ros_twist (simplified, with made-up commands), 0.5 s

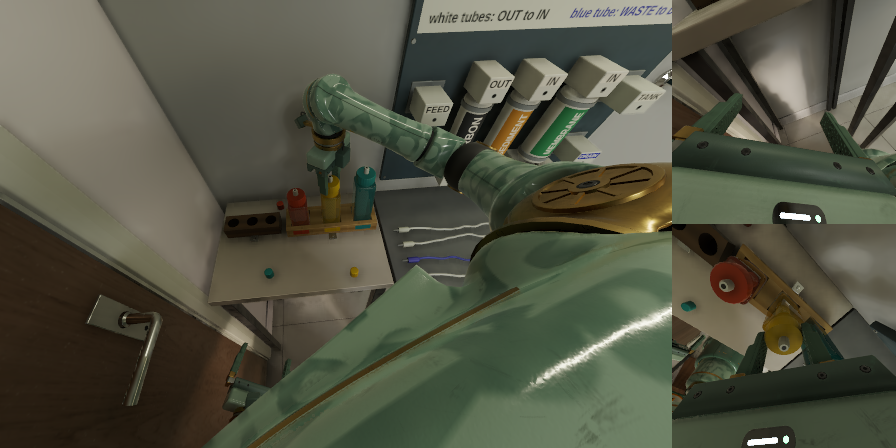R 458 -316 988, 1 -1 -100, 36 -93 1, 48. L 285 34 726, 68 -62 -39, -73 -52 -46, 110. Base. Head -39 54. Camera 102 -46 1427, 46 -37 -81, -63 -78 0

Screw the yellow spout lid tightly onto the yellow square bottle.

right_twist: {linear: {x: 0.001, y: 0.000, z: -0.006}, angular: {x: 0.00, y: 0.00, z: 0.00}}
right_gripper: {position: 0.038}
left_twist: {linear: {x: 0.000, y: 0.000, z: 0.000}, angular: {x: 0.00, y: 0.00, z: 0.00}}
left_gripper: {position: 0.110}
cmd_vel: {linear: {x: 0.000, y: 0.000}, angular: {z: 0.000}}
head: {pan: 0.00, tilt: 0.00}
